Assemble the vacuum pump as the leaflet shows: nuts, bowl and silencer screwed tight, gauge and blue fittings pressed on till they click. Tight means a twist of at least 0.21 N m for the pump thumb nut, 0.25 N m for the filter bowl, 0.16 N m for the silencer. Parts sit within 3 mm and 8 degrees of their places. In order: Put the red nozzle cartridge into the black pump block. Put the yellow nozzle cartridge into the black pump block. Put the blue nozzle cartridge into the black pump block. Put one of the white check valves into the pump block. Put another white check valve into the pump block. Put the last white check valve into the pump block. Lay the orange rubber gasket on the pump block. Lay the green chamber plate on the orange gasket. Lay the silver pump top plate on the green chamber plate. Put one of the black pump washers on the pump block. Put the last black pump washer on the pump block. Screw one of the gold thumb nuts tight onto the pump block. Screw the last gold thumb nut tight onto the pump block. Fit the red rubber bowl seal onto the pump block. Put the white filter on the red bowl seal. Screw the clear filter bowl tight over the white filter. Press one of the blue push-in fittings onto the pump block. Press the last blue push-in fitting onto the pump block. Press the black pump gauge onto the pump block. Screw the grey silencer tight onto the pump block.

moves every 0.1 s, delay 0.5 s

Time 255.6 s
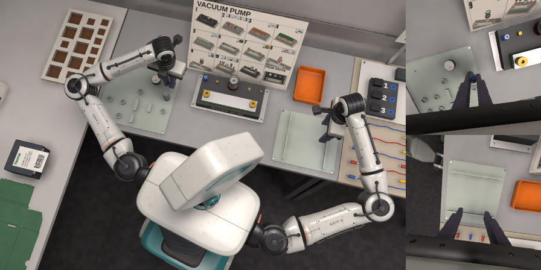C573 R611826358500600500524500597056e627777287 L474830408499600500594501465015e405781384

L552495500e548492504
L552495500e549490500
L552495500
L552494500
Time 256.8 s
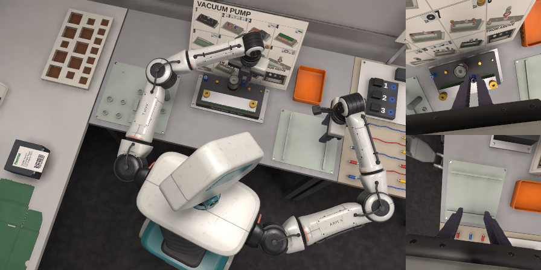C573 R611826358500600500524500597056e627777287 L543823407499600499594501465015e473772389

L500514500
L500504500
hold
hold
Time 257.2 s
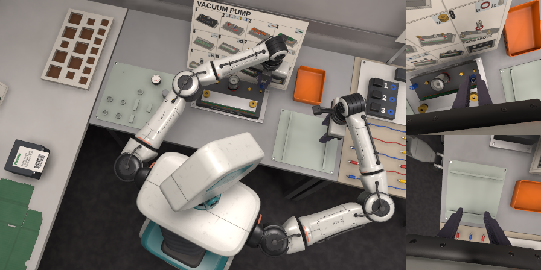C573 R611827358500600500524500597056e627777287 L559831407499600500594501465015e490776381

L500505500
L500510500
L500510500
L500508500
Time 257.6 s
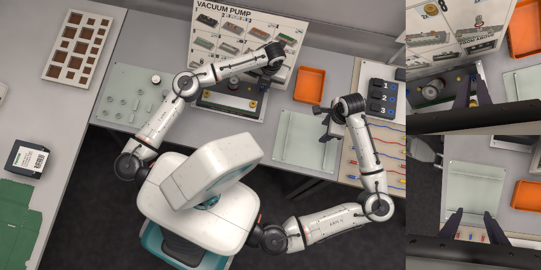C573 R611826358500600500524500597056e627777287 L559838407500600500594500465015e489779382

L500507500
L500506500
hold
L500501500
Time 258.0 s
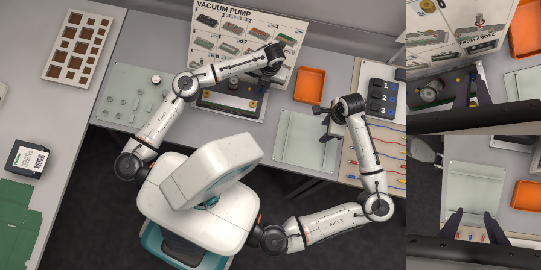C573 R611827358500600500524500597056e627777287 L559840407500600500594500465015e489780382

hold
hold
L500505500
L500509500
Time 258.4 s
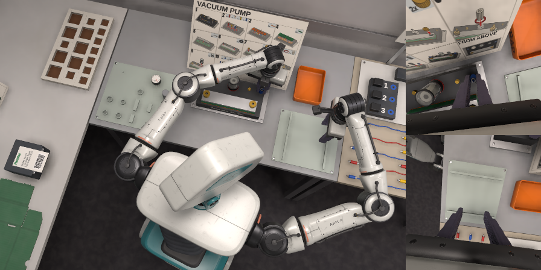C573 R611827358500600500524500597056e627777287 L559843407500600500594500465015e489782383

L500512500
L500514500
L500516500
L500517500
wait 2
L500507500
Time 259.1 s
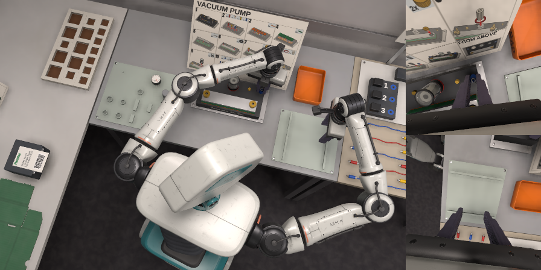C573 R611826358500600500524500597056e627777287 L559843407500600501594500465015e489782383

L500499500
L500497500
hold
hold
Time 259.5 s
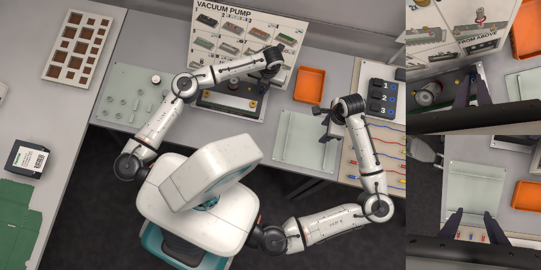C573 R611826358500600500524500597056e627777287 L559843407500600501594500465015e489782383

hold
L500497500500500500510
hold
hold
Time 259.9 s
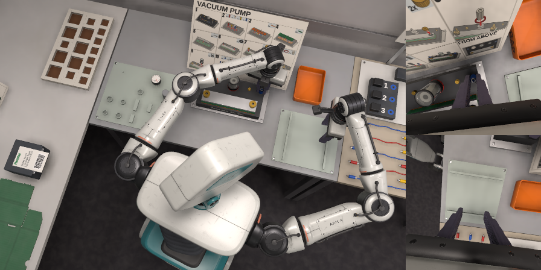C573 R611827358500600500524500597056e627778287 L559843407500600500594500465015e489782383

hold
hold
hold
hold
hold
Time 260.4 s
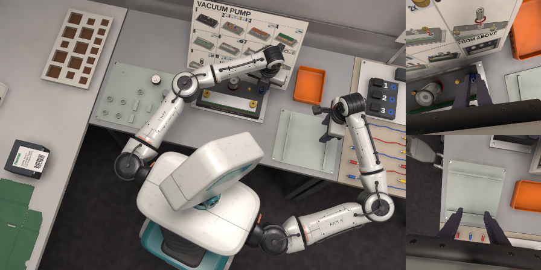C573 R611826358500600500524500597056e627777287 L560843407500600500594500465025e488782383

hold
hold
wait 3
L499486500
L497472500500499500531
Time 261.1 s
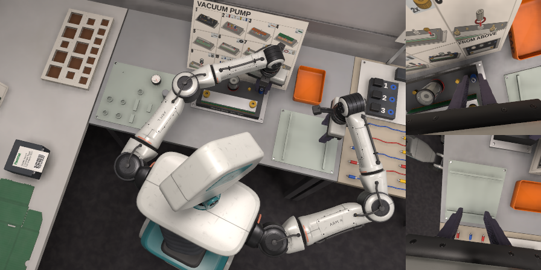C573 R611827358500600500524500597056e627777287 L559842407500600500594500465025e489782383

L486466502500496500500e487481505
L472469504500492500500e470480513
L458480507500490500500
L451492507499489500500
L448499507499489500500
L447502507499489501500
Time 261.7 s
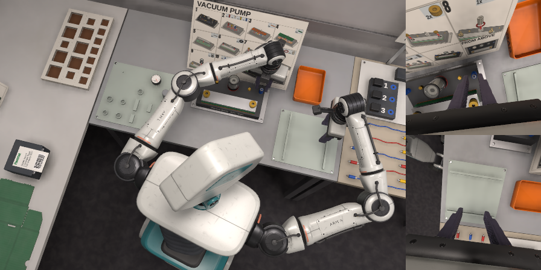C573 R611826358500600500524500597056e627777287 L558835407500600500594500466025e489779382

L447503507499489501500e450503509
L447503507499489501500e448501504
L447503508499489501500e451503501
L447503508499489501500e453504498
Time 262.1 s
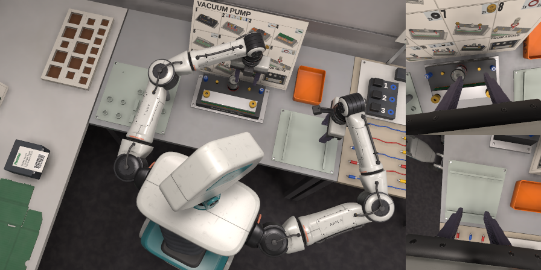C573 R611827358500600500524500597056e627777287 L540827410501600501598499481056e471774390

L447502508499489500500
L447502507499489500500
L447502507500489501500
L448502508500489501500
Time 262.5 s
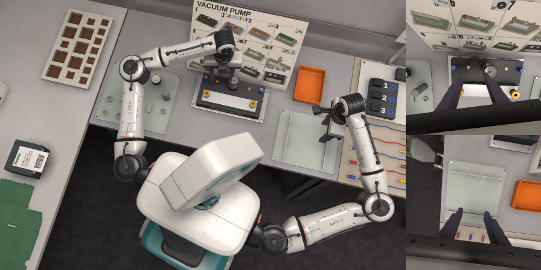C573 R611827358500600500524500597056e627777287 L516828413500600501600500497056e447775394

L448502508499489501500
L447503508499490501500e463504482
L448505507500490501500e464504480
L450508507500489500500e468506480
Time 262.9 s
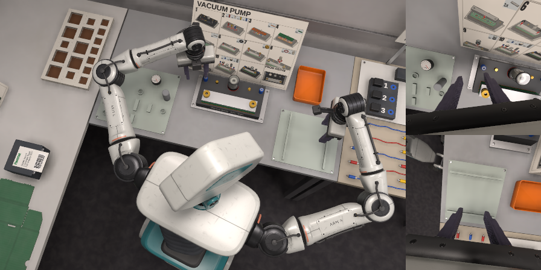C573 R611826358500600500524500597056e627777287 L493829417501600500599499514056e426777392

L460518506500491500500
L473527504500493501500
L486528502500496501500
L496524500
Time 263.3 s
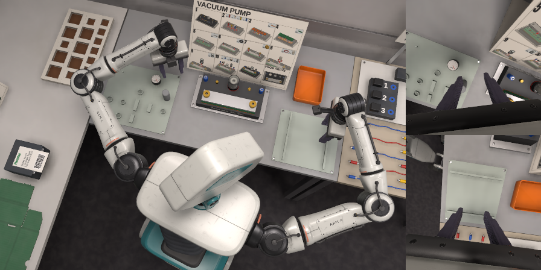C573 R611827358500600500524500597056e627777287 L470830420500600500595500530056e408780385

L500514500
hold
hold
hold
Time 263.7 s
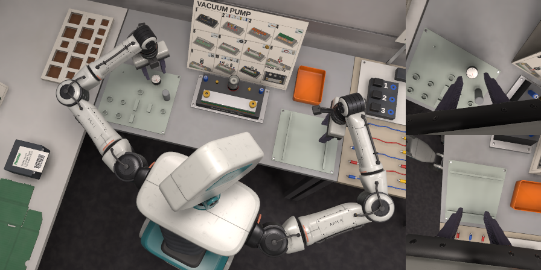C573 R611827358500600500524500597056e627777287 L454839422500600500591500542056e396784378

hold
L500509500
L500517500
L500519500
L500516500
L500509500
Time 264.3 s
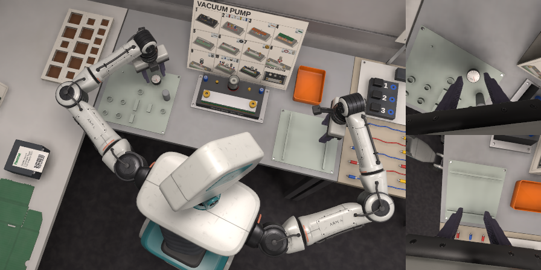C573 R611827358500600500524500597056e627777287 L454844422500600500591500542056e395786377

hold
hold
L500500500500500500460
L500500500500500500460
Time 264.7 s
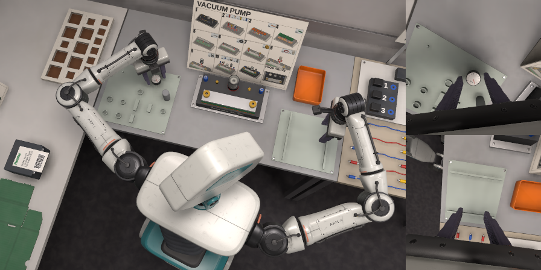C573 R611827358500600500524500597056e627777287 L454850422500600500591500542056e395787377

L500500500500500500460
hold
L500500500500500500460
L500500500500500500490
L500500500500500500490
L500500500500500500490
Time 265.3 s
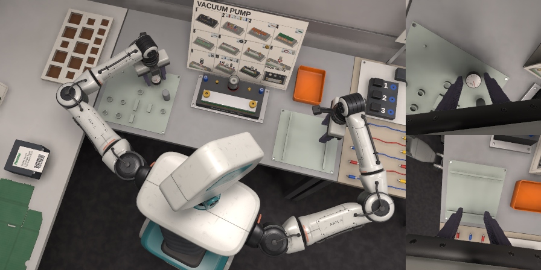C573 R611827358500600500524500597056e627777287 L454852422500600500591500542056e395788376

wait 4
L501486500
L504472500
L515465499
L527465498e520487515
L539473497500499501500e529485520
